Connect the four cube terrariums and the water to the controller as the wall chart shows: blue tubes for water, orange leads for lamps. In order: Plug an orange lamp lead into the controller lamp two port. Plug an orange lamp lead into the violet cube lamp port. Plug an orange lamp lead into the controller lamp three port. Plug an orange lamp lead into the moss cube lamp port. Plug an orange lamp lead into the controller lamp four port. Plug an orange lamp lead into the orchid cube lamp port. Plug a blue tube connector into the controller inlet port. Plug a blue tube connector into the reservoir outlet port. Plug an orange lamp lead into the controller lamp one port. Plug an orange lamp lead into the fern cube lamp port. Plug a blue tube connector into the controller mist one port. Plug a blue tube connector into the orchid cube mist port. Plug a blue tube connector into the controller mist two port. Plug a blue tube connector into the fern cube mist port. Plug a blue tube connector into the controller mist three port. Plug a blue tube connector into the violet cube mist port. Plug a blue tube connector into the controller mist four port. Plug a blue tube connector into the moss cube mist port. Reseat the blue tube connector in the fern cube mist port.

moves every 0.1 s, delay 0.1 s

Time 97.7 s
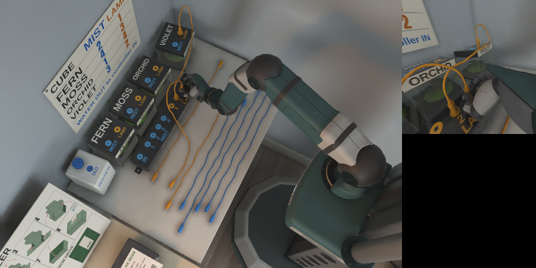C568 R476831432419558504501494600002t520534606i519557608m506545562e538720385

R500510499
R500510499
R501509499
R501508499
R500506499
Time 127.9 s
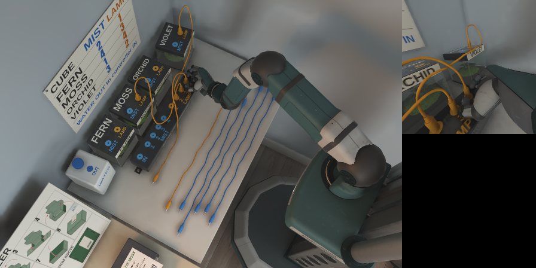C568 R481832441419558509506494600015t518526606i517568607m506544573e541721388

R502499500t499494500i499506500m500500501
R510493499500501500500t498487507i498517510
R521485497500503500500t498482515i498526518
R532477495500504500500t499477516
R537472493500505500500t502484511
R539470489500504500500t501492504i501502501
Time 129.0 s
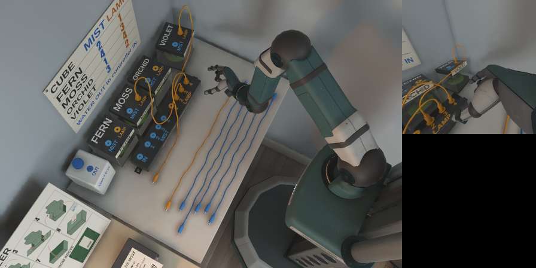C568 R504811428421560512511494599056t515498625i516596625m506544574e550696386

R481488452497488494500
R480488451497488493500
R479488451497487493500
R479489451497487493500
R477493452497486493500
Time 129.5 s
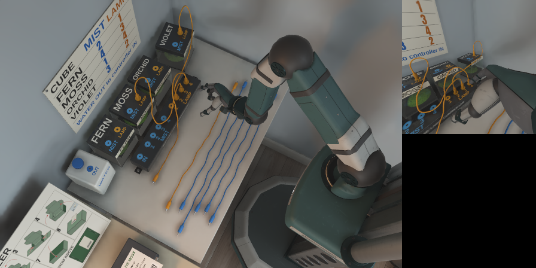C568 R497805403428570494491499600057t515498624i516596625m506544574e546683372

R475497452498486493500
R473501453498486493500
R471505454498486493500
R470509456498486493500
R469512457499486493500
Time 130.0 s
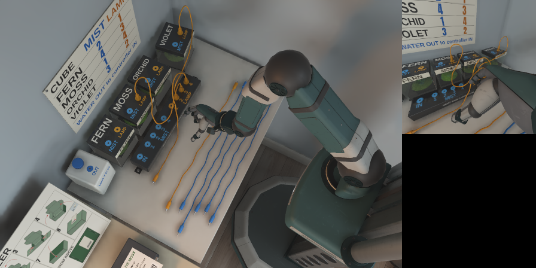C568 R486804378442577475467505594057t515498624i516596625m506544574e541677358

R469513457499486493500
R469513457499486493500
R470515458500487493500
R472519461500488494500
R478526469500490495500
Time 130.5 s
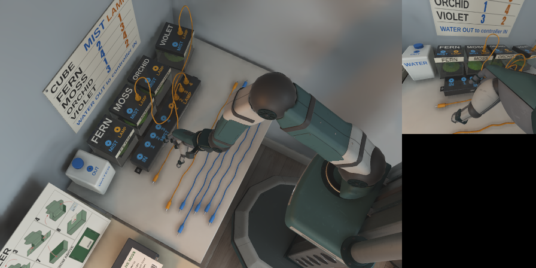C568 R471812356460584462446512583057t515498624i516596625m506544574e532681346

R485531478500494497500
R493527488500497499500
R498520496
R500512499500500500500
R500506500
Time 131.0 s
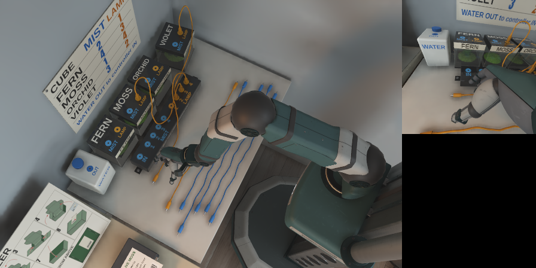C568 R465825346469586459438515577057t515498624i516596625m506544574e524693342

hold
hold
hold
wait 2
R499503496500499500500
R497506492500498500500
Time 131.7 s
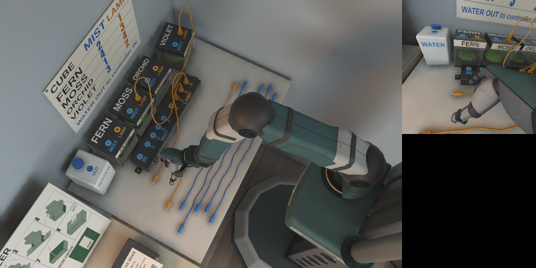C568 R465827345469586459438515577057t515498624i516596625m506544574e523694342

R495510489500497500500
R495513489500497500500
R496516491
R497517493500499500500
R499515497
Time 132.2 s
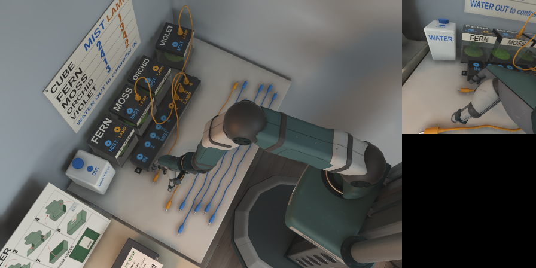C568 R462833340471586457435515574057t515498624i516596625m506544574e521699339

R500511499
R501507500500500500500
R501504500
R504502498
R508501496
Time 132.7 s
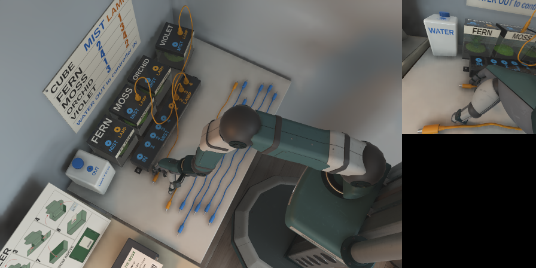C568 R463838340471586457435515574057t515498624i516596625m506544574e519704339

R511501494500499500500i499500500
R512500493
R511500493500499500500i499499500
R510500494i499498500
R506501495
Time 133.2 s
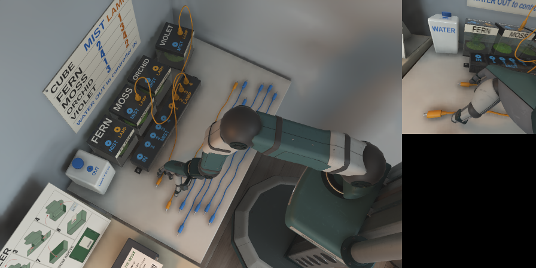C568 R468838337471586457433514573057t515498624i515597625m506544574e519704338

hold
hold
R500500499
Rt500505500i500493500
R500497499t500509496i500486490
